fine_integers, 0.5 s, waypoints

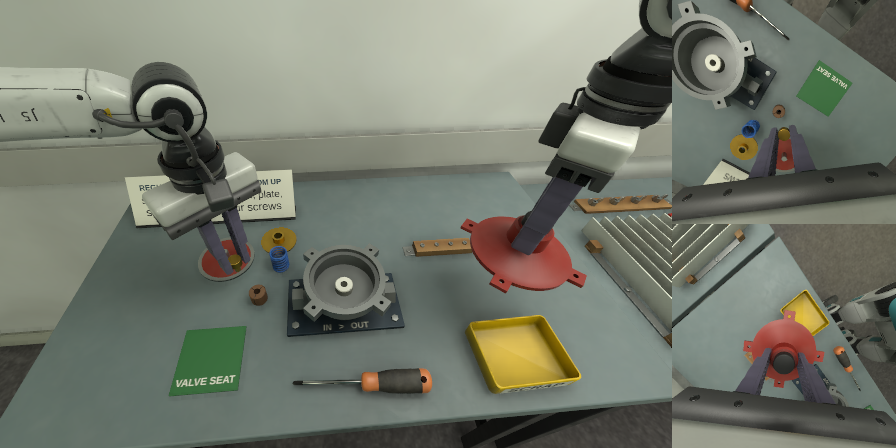R 421 -263 197, 0 0 -100, -76 65 0, 47. L 445 166 102, 0 0 -100, -70 71 0, 21. Base. Head 0 46. Camera 151 0 489, 70 0 -72, 0 -100 0
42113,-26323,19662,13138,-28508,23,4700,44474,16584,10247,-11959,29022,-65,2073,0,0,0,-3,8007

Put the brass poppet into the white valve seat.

42114,-26346,19753,13143,-28514,15,3703,43083,5968,13495,-11974,29038,-24,71,-5,-3,0,-28,7999
